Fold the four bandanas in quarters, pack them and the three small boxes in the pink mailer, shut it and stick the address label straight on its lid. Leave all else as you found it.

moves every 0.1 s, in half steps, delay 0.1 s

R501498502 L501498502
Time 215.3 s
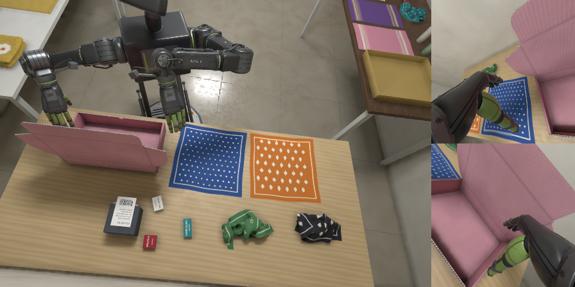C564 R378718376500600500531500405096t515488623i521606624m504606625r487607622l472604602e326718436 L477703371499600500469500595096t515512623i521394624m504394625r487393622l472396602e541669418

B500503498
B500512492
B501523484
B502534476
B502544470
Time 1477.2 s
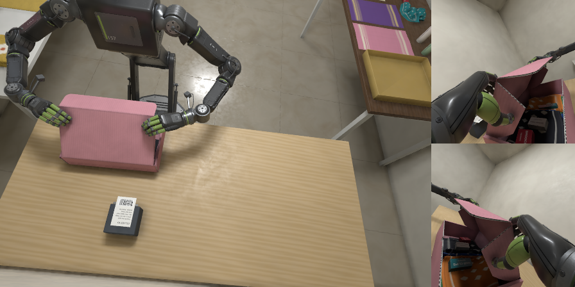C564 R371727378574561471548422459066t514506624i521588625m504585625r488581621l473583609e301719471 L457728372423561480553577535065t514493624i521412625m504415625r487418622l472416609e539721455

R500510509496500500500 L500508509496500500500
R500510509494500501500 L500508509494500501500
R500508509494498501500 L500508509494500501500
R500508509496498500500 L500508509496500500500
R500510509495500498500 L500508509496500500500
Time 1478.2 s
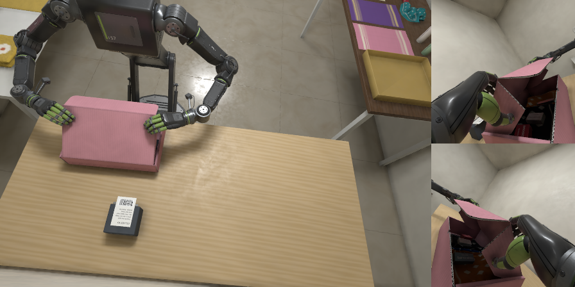C564 R370733381574558466548419467066t514506624i521589625m504585625r488581621l473583609e304724475 L458733376423558475552581528065t514493624i521412625m504415625r487418622l472416609e537725460

R499510507496500500500 L499508507496500500500
R501508506496500500500 L499506507496500500500
L500504504
L499500503
hold
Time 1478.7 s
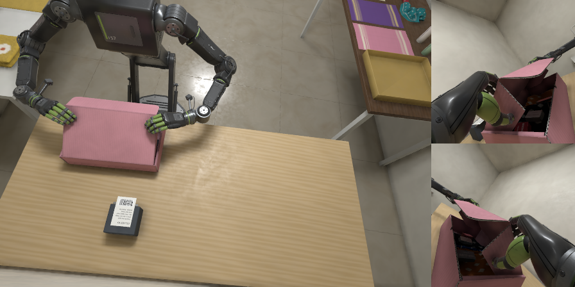C564 R370735382574557463549418470066t514506624i521589625m504585625r488581621l473583609e306726477 L458736377423557473552582525065t514493624i521412625m504415625r487418622l472416609e536727462

hold
R489488504t501501500i500498500
R477478504t501500500i500499500
R477466504501502502500t500498500i500503500m500502500r500502500l500502500e492490507
R480460502504506507500i500503500e485480510
R487458501508512514500t500499500m500503500r500508500l500507500e467454511
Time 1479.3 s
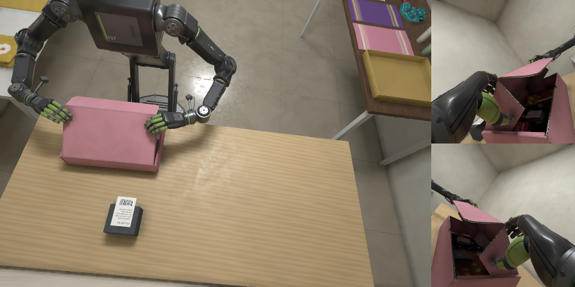C564 R366730383573558463549419469068t514505624i521590625m504586625r488582621l473584609e303723478 L458735377423557473552582525065t514493624i521411625m504415625r487418622l472416609e536727462

R493456499508518518500i500499500e455430509
R498458501509520520500t501500500m500502500
R501462502510518522500l500502499
R503464501510518522500
R504468500509518520500
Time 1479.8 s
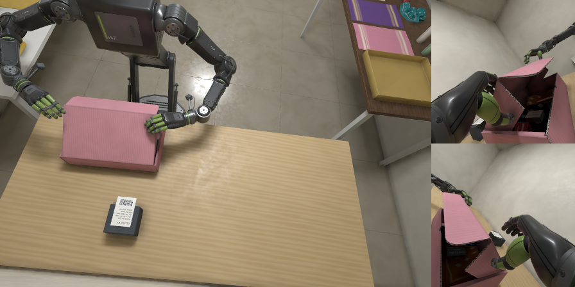C564 R365721383556572460557431455070t515504624i521590625m504589625r488589621l472590609e293705479 L458735377423557473552582525065t514493624i521411625m504415625r487418622l472416609e536727462

R512472500509514516500
R518474499509512511500
R530476500509512509500
R540480498508510507500e504510466
R554482498508510507500
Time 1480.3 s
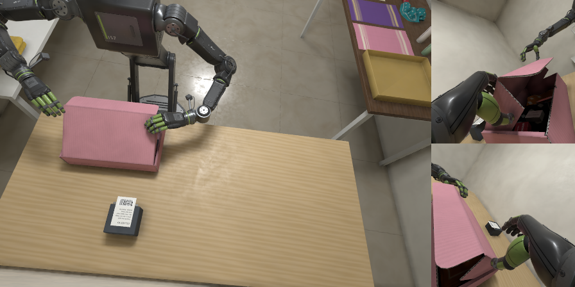C564 R369715383540583461559444442070t515504624i521590625m504589625r488589621l473588609e288688474 L458735377423557473552582525065t514493624i521411625m504415625r487418622l472416609e536727462

R563482497509510509500
R569482496509512509500
R571484495509512509500
R568488499508510507500
R564492501507510505500
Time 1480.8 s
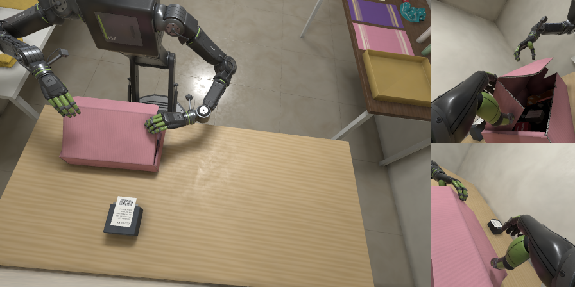C564 R387711382528590466557456431070t515504624i521590625m504589625r488589621l473588609e299704450 L458735377423557473552582525065t514493624i521411625m504415625r487418622l472416609e536727462

R560498505505508504500
R555500508501504502500
R554502511498504501500
R556502515497504499500
R556504515
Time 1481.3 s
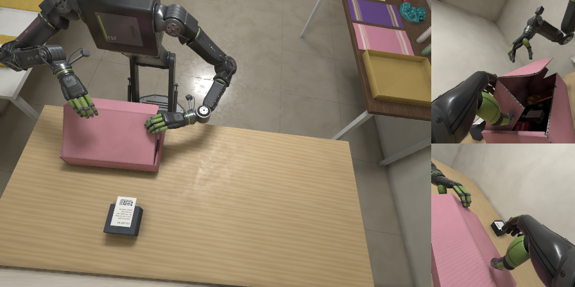C564 R403711383524591466554459427070t515504624i521590625m504589625r488589621l473588609e313712434 L458735377423557473552582525065t514493624i521410625m504415625r487418622l472416609e536727462

R555506517497502499500
R554508518497504499500
R552508519499504498500
R551510522498502497500
R549512523498498492500
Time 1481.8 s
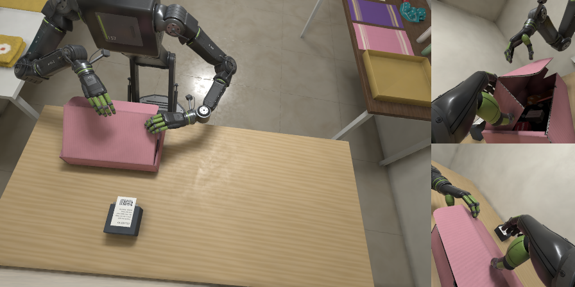C564 R417713387524590465551457426070t515504624i521590625m504589625r488589621l473588609e326718426 L458735377423557473552582525065t514493624i521410625m504415625r487418622l472416609e536727462

R548516524499494487500e528526505
R549522526501490481500
R538530523500490479500
R523536517499490482500
R510534510499494489500
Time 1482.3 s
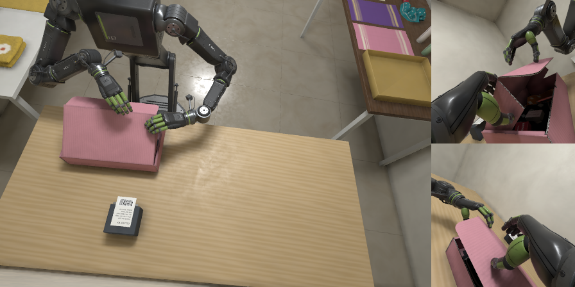C564 R431719393540585466549449429070t515504624i521590625m504589625r488589621l473588609e332729432 L458736377423557473552582525065t514493624i521411625m504415625r487418622l472416609e536727462

R501532506500498496500
R498522501
R497510499
Lt501500500m500498500r500494500l501497501
hold
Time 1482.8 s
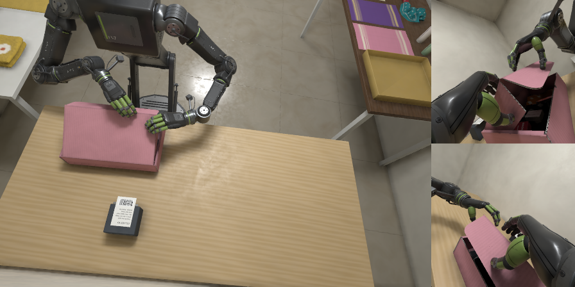C564 R432725394543584467548448430070t515504624i521590625m504589625r488589621l473588609e331731436 L458736377423557473552582525065t514494624i521412625m504415625r487418622l472416609e536727462

R497500502
Rt499500500 Ll500498499
Lt501498501
R498502501
R498508501
